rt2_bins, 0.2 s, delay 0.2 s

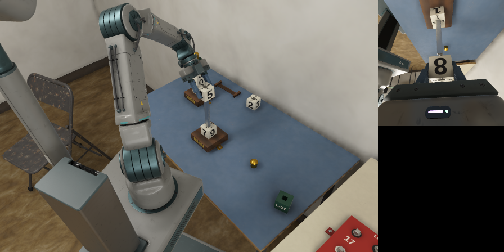R 490 13 270, -25 -56 -79, 91 -41 0, 49. Base. Camera -316 -431 985, 60 40 -69, 47 -88 -10

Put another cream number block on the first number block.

0 128 128 114 128 128 128 164 128 128 128
